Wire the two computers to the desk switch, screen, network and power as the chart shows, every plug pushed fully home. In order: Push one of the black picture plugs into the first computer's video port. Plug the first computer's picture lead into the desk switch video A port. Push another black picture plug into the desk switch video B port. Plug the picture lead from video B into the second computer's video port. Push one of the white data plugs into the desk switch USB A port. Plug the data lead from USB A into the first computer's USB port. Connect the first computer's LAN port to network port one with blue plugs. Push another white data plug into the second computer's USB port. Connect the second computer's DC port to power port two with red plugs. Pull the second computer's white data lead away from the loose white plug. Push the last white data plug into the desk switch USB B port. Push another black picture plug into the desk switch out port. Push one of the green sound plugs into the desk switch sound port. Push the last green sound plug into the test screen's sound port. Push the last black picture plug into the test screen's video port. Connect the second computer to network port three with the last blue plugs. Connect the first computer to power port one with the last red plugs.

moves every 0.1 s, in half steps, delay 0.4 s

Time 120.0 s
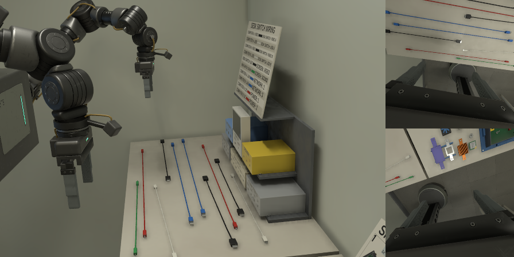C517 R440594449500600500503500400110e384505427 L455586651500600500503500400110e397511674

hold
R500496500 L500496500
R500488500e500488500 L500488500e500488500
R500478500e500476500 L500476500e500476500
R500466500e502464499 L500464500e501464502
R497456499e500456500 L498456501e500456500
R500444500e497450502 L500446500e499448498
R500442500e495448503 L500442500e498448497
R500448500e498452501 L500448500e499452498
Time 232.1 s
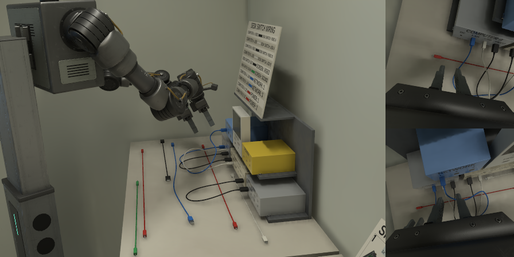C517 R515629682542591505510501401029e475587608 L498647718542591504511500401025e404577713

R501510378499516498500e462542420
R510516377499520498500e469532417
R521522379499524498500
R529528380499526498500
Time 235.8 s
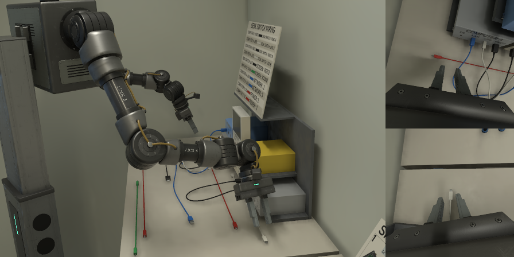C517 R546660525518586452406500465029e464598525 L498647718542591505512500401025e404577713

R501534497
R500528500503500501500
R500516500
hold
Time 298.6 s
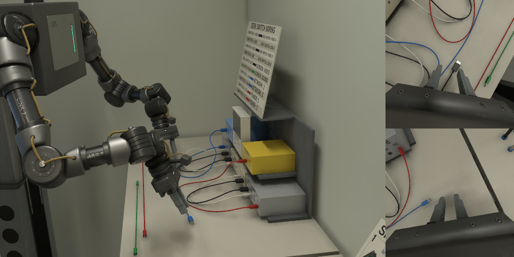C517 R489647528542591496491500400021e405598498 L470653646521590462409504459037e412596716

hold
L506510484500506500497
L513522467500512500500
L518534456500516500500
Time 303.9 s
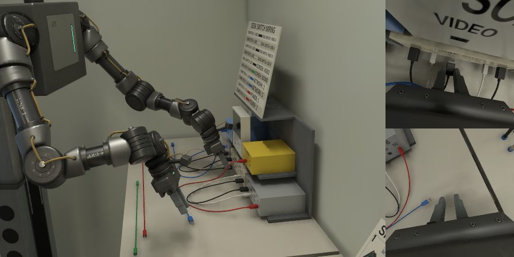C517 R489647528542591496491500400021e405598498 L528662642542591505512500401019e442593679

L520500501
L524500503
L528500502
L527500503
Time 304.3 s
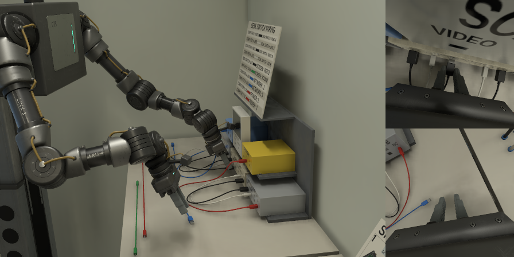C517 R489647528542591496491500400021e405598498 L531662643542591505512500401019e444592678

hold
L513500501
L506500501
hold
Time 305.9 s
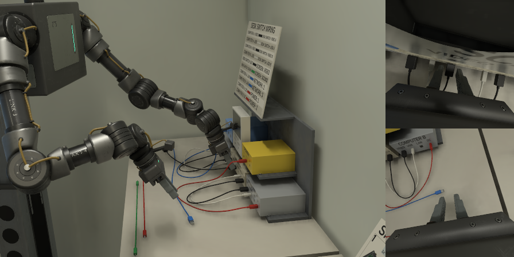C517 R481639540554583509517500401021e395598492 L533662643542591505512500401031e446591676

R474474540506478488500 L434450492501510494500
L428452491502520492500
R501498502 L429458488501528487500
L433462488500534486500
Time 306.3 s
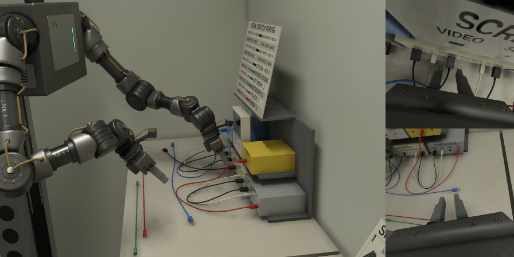C517 R473631553561575527541500409021e385598488 L527658642542591505512500401031e441594680

L433464488500536486500
L433464488498536487500
L435464487495536486500e454502553
L435466487495536486500
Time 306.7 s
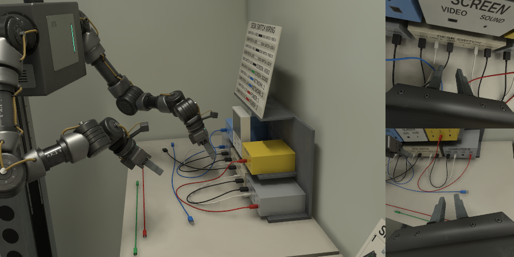C517 R469628558561571535549500413021e382598488 L514648640547588500500500400031e429600687

L436466488495536486500
L435466487494536487500
L435464487493536486500
L435464487491536487500
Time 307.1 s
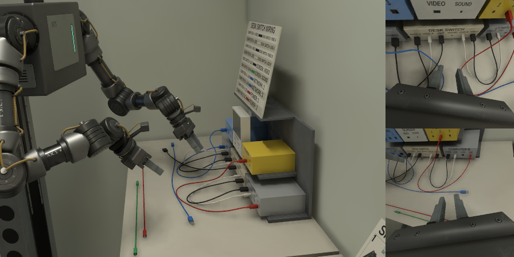C517 R469628558561571535549500413021e382598488 L501641637554583487476500403031e419602697

L435466487491536487500
L442466489492534488500
L461478493494522492500
hold
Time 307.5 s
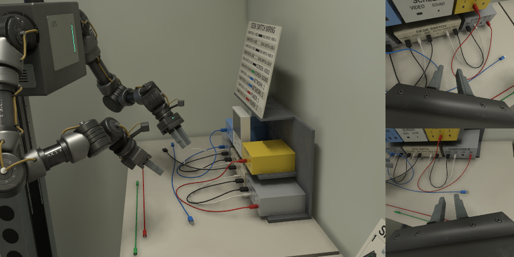C517 R469628558561571535549500413021e382598488 L488634635557577471454500411031e411601708

R500500500 L498500497498502501500
hold
hold
hold
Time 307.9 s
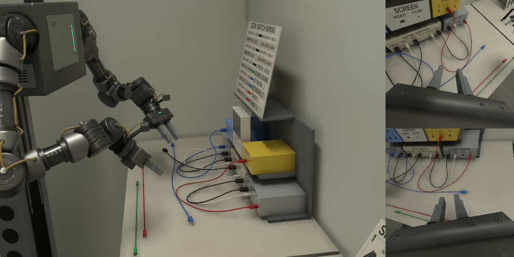C517 R469628558561571535549500413021e382598488 L477628633554571455436501423031e404597718

B502500504
B506500515
B513500532
R504502502500498500500 L504502502 B519501549
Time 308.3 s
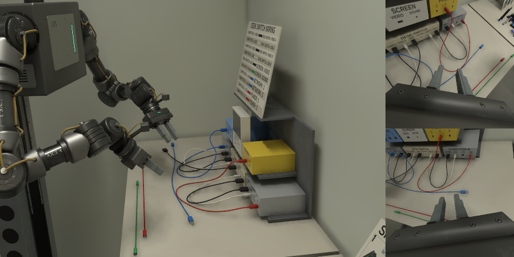C517 R469628558561571535549500413021e382598488 L476628632554571454435500424031e405597718

L505502504500500500500 B525501563
R505502504 L502502506 B529502572
R502500503 B530502575
B530502577
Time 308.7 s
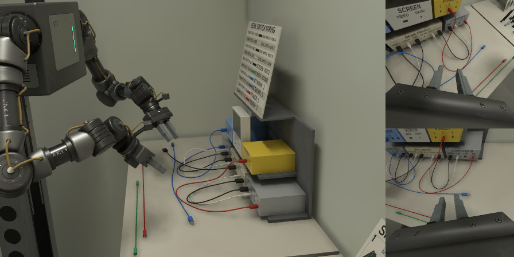C517 R473628561560571537552500415021e389598488 L477628636556571456438500421031e403597719

B527502569
B524502559
B518501545
L499498498 B511501527
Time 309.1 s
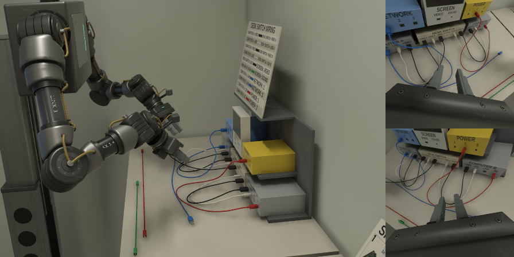C517 R491628584552571548568500427021e422598496 L481628658563571468454500411031e391597725

B504501511
R495498493 L498498494
hold
hold
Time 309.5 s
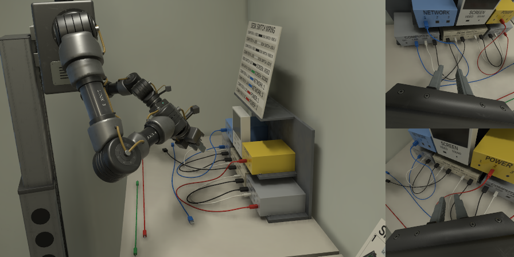C517 R503628606543571556580500439021e450598508 L480628678567571479470500405031e380597729

hold
hold
hold
hold
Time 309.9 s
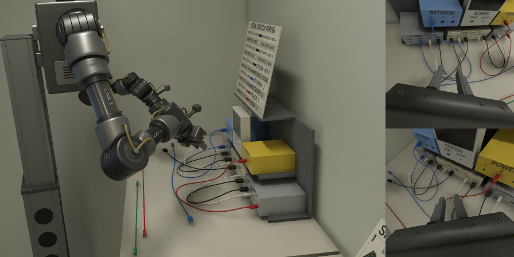C517 R503628608542571557581500441021e453597509 L479628679568571480472500404031e379597728

B500500500
R501502497501502502500
R501510487502514506500e493498493
R498522470503530515500e483496483
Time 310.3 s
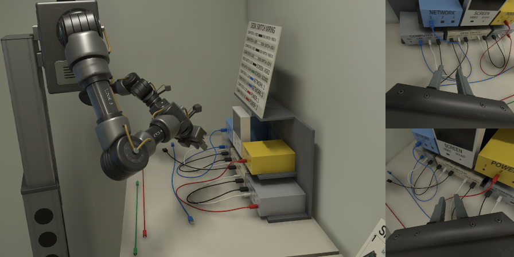C517 R504628608542571557581500441021e452598509 L480628680568571480472500404031e379597728

R493536444504550524500e474494472
R486548420504570531500e462490463
R475560393506590537500e454486454
R459566370506604540500e446480447
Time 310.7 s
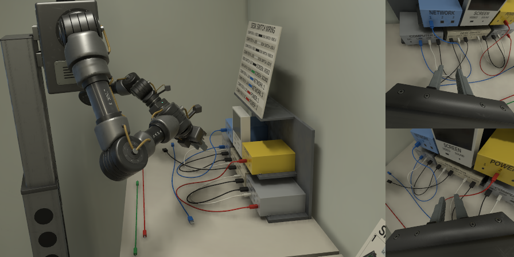C517 R504629607542571556579502438021e452597508 L480628679568571480472500404031e379597728

R441570351506616540500e444476444
R419568337502624538500e444468444
R399560325498630536500e446464443
R380548323492628530500e453458445
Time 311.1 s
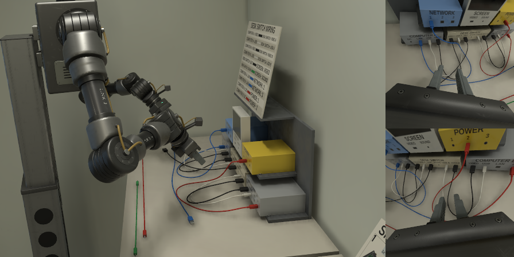C517 R501638593549579538543517411021e445595501 L480628679568571480472500404031e379597728

R373534333487622523500e462456448
R375518350483612517500e471458454
R382506375482596512500e475464464
R398498401480578509500e482470471
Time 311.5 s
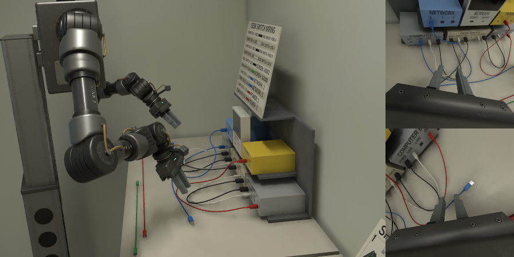C517 R487651562542591501460520410021e434590491 L480628680568571480472500404031e379597728

R422494430483556507500e489478481
R454494461488532504500
R481498484
R497500495498504501500
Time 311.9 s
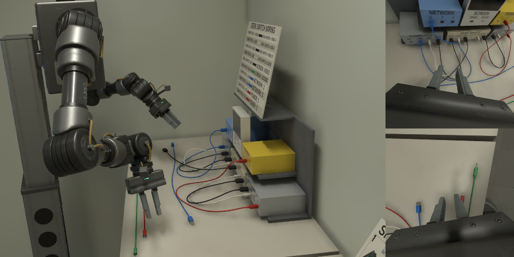C517 R463655532518593469407505462021e426582481 L480628679568571480472500404031e379597728

hold
R500500500500500500500
hold
R502506492500496500503
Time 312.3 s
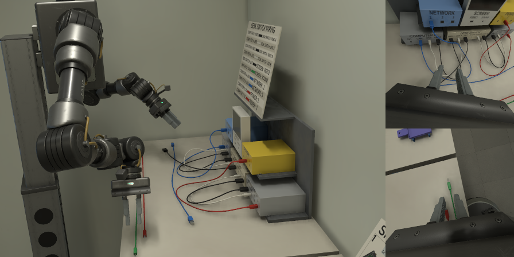C517 R452654522505591458401500488021e425578478 L480628679568571480472500404031e379597728

R503518476500490500500
R503532462500486500500
R503542454500482500500
R501548463500486500500
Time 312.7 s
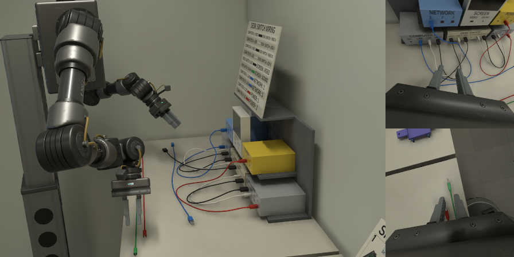C517 R452654522505591458401500488021e425578479 L480628679568571480472500404031e379597728

R501550480
R501548494
R502540499
R500530500
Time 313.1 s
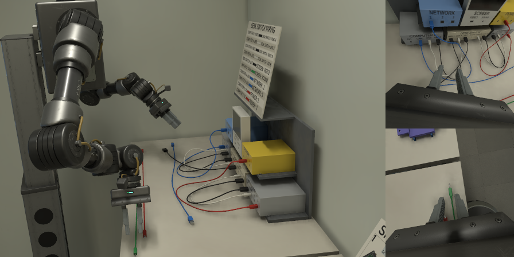C517 R452660516508591459402500480024e419577478 L480628679568571480472500404031e379597728

R500514500
hold
R502504499500500500475
hold
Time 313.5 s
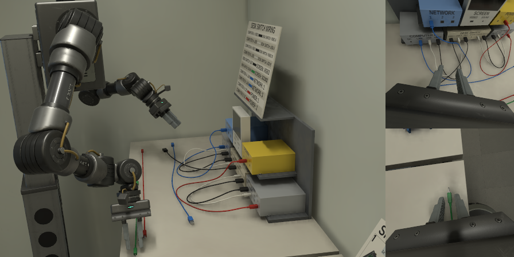C517 R452669513509591459403500477024e410582483 L480628680568571480472500404031e379597728

hold
hold
hold
hold
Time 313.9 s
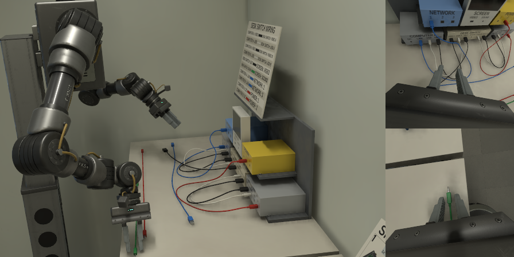C517 R452671513510591459403500477019e409583484 L479628680568571480472500404031e379597728

R500492500500498500500
R502472503500496500500
R514450513500490500500
R524440525501480502500
R537436536500470500500
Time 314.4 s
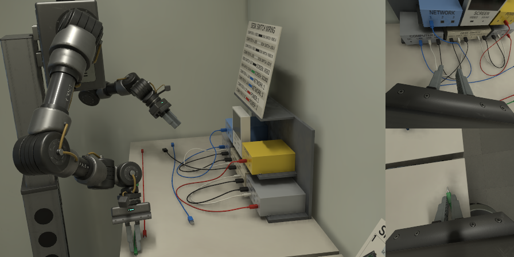C517 R453671513510591459403500477008e409583484 L480628680568571480472500404031e379597728

R542434544500464500500
R549432546500462500500
R547434550501460502500
R551434557500458500500
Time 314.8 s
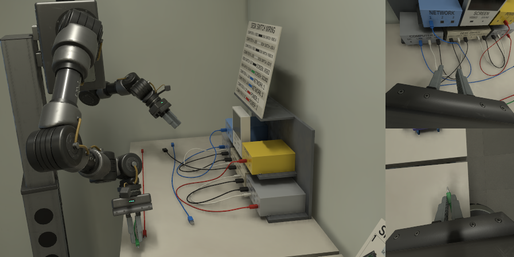C517 R455663515513591459405500470008e422577478 L480628679568571480472500404031e379597728

R555440566500458500500
R561450582500460500500
R563462595500464500500
R561470603500466500500
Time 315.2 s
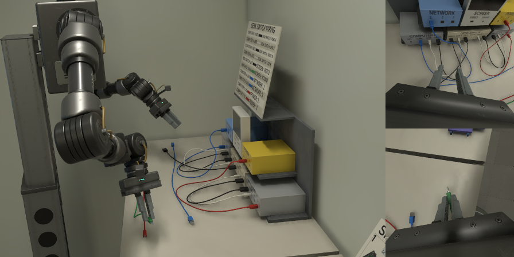C517 R464650524523591464415500447008e438571475 L480628679568571480472500404031e379597728

R562474608500468500500
R561474606500468500500
R562474608500470500500
R559474607500470500500
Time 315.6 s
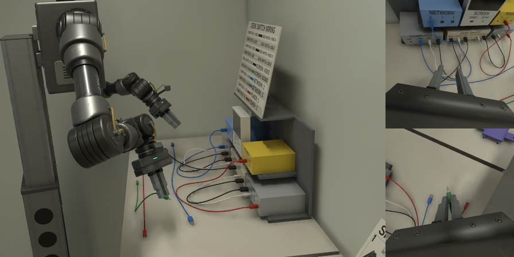C517 R475640540531591472433500426008e444577481 L480628679568571480472500404031e379597728

R560476609502468499500
R559484610502468499500
R558496608500470500500
R551512606500470500500
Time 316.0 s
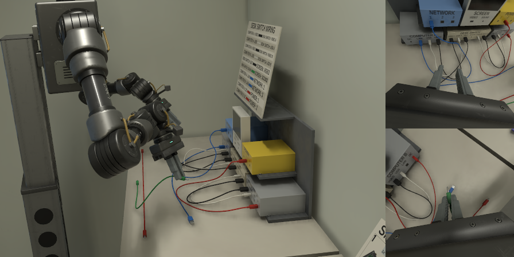C517 R487634561537591479450500413008e451590497 L480628679568571480472500404031e379597728

R545532605502472499500
R538546598502474499500
R536554594502476499500
R535554593502476499500
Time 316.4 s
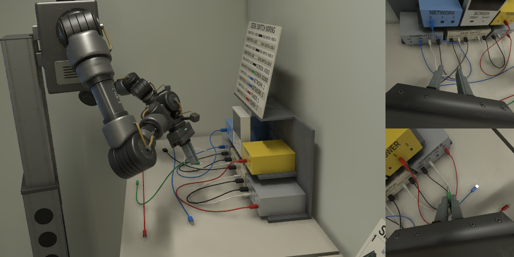C517 R499631582540591487470500405008e458599516 L480628679568571480472500404031e379597728

R532554589502478499500
R531552588500478500500
R531552583501478502500
R534554578503480501500
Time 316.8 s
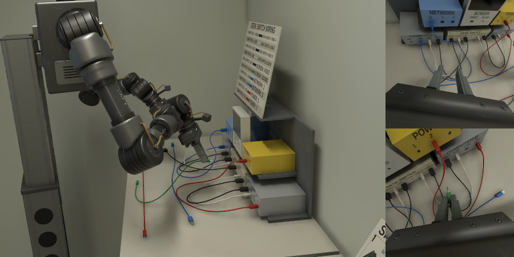C517 R507639602542591494488499401008e460603533 L480628679568571480472500404031e379597728

R538552566502484499500
R546550549502488499500
R550548526
R551540511
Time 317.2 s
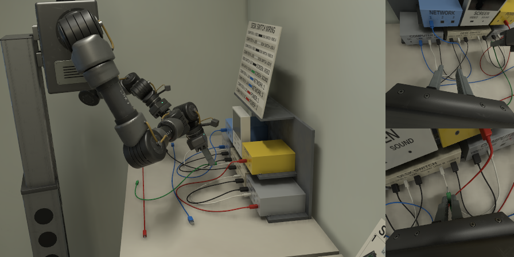C517 R514650620542591500503499400008e461605548 L480628679568571480472500404031e379597728

R546528503
R534514501
hold
R504502499
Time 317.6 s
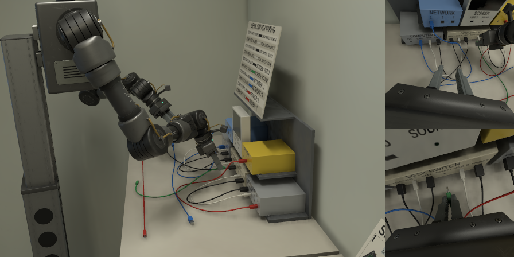C517 R522659631542591505512500401008e462604560 L480628680568571480472500404031e379597728

hold
hold
R502500499
R507500500
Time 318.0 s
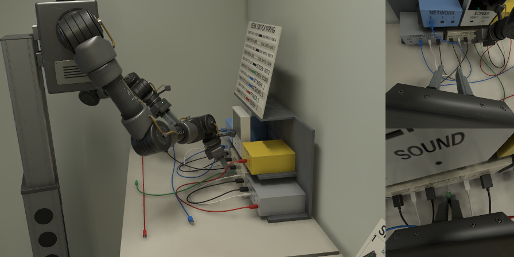C517 R529663632542591505512500401008e464603564 L480628680568571480472500404031e379597728

R513500501
R516500501
R520500501
R524500503
R528498502
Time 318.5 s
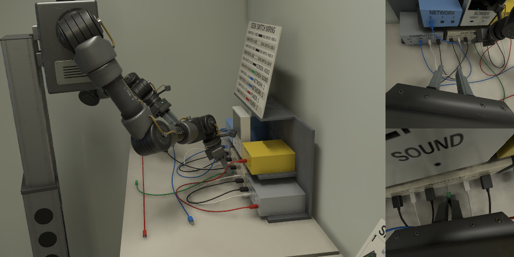C517 R530663631542591505511500401008e464603564 L480628679568571480472500404031e379597728

R531500503
R531500503501500497500
hold
R514500500
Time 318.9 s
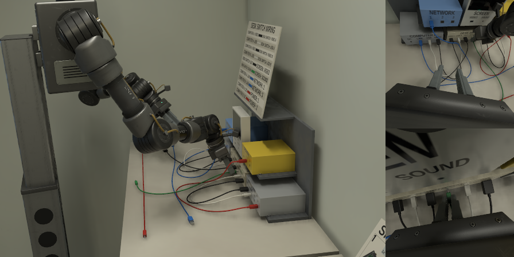C517 R533663632542591505512500401008e466601566 L479628679568571480472500404031e379597728

R507500500
hold
hold
hold
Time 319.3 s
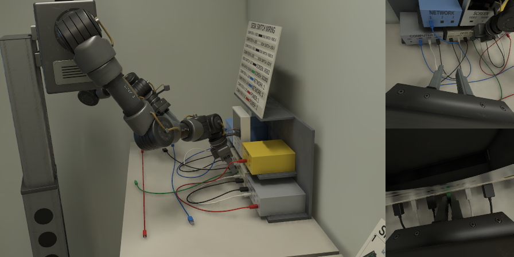C517 R534663632540592504512499401008e467600568 L479628679568571480472500404031e379597728

R506500501501500497512
R504500499
R503500501
hold
